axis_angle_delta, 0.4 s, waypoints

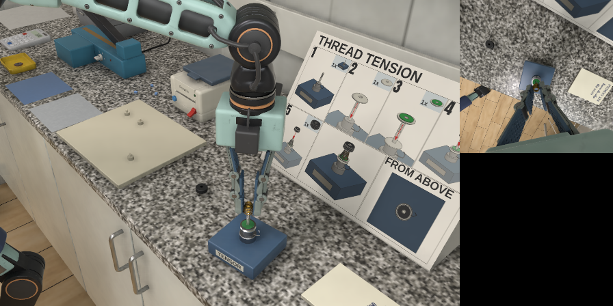R 665 -214 118, 0 0 -100, 95 -31 0, 16. Base. Camera 551 -778 621, 12 81 -58, 99 -15 0

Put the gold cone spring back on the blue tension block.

position: 0.1 0.1 -0.6; gripper: 1.3
